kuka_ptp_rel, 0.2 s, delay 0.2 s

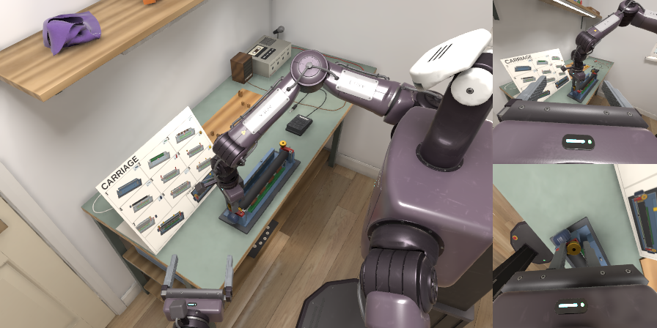R joints 104 4 -128 75 -57 22 -71, 536 -27 95, -1 0 -100, 81 -58 0, 33. L joints -27 63 36 112 -51 50 -130, 443 277 334, 36 -93 -9, -93 -36 1, 110. Torso joints 753. Base. Camera 182 539 1032, 30 -59 -75, -92 -40 -5

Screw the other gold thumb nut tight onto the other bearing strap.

R: PTP_REL {A1 -0.16, A2 0.31, A3 0.35, A4 0.18, A5 -0.14, A6 -0.41, A7 -19.48}
R: GRIP(0.0)
